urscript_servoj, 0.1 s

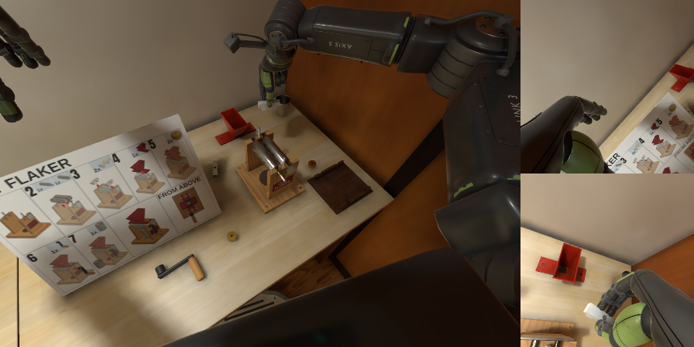R joints 98 38 -99 85 -105 72 -122, 586 -196 1021, -19 2 -98, 97 -13 -20, 9, tips 15 36 124, 24 60 125, 6 60 125, -10 43 56, -22 42 51. L joints 98 43 -49 115 78 -116 62, 425 186 1250, 0 0 -100, -100 0 0, 96, tips 15 12 123, 21 -106 124, 4 -106 125, -13 -107 122, -28 -104 102. Torso joints 459. Base. Head -17 55. Camera 93 -21 1417, 55 -17 -82, -29 -96 0
servoj([1.7074, 0.6637, -1.7260, 1.4834, -1.8393, 1.2569, -2.1327]) # right
rq_move(230) # right
set_thumb([0.015, 0.036, 0.124]) # right
set_index([0.024, 0.060, 0.125]) # right
set_middle([0.006, 0.060, 0.125]) # right
set_ring([-0.010, 0.043, 0.056]) # right
set_little([-0.022, 0.042, 0.051]) # right
servoj([1.7059, 0.7574, -0.8638, 2.0150, 1.3633, -2.0176, 1.0797]) # left
rq_move(0) # left
set_thumb([0.015, 0.012, 0.123]) # left
set_index([0.021, -0.106, 0.124]) # left
set_middle([0.004, -0.106, 0.125]) # left
set_ring([-0.013, -0.107, 0.122]) # left
set_little([-0.028, -0.104, 0.102]) # left
set_torso([0.459])
set_base([0.000, 0.000, 0.0000])
set_head([-0.2969, 0.9588])

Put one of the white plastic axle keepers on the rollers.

servoj([1.7194, 0.6956, -1.7084, 1.5984, -1.8138, 1.2482, -2.2122]) # right
rq_move(255) # right
set_thumb([0.017, 0.051, 0.118]) # right
set_index([0.023, 0.053, 0.123]) # right
set_middle([0.006, 0.053, 0.122]) # right
set_ring([-0.010, 0.042, 0.056]) # right
set_little([-0.021, 0.041, 0.051]) # right
set_base([0.000, 0.000, 0.0002])
